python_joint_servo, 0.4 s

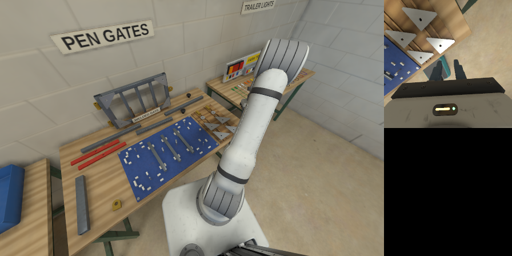R joints 45 35 99 0 47 -31, 450 -393 179, 0 0 -100, -25 -97 0, 29. Torso joints 599. Base. Camera -4 126 777, 60 -20 -78, -31 -95 0
arm.servo_j([0.787, 0.605, 1.721, -0.002, 0.818, -0.536])
arm.gripper.move(0.029)
torso.move(0.599)
base.move(0.000, 0.000, 0.000)

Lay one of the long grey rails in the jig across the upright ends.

arm.servo_j([0.785, 0.602, 1.724, -0.003, 0.817, -0.532])
base.move(0.074, -0.001, 0.197)
